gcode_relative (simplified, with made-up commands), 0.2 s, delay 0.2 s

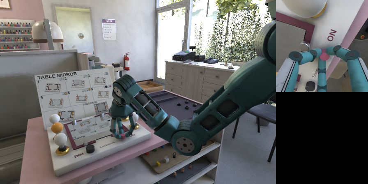R 488 220 51, 0 0 -100, -99 16 0, 15, tips 0 -10 152, 16 9 151, -16 9 151. Base. Camera -57 459 427, 82 -49 -30, -51 -86 -2

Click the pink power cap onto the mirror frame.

G91 G1 X0.1 Y0.1 Z-4.7 A0.0 B0.0 C0.0 S0.0
M100 (thumb) 1.0 -0.8 0.6
M100 (index) 0.0 0.0 -0.9
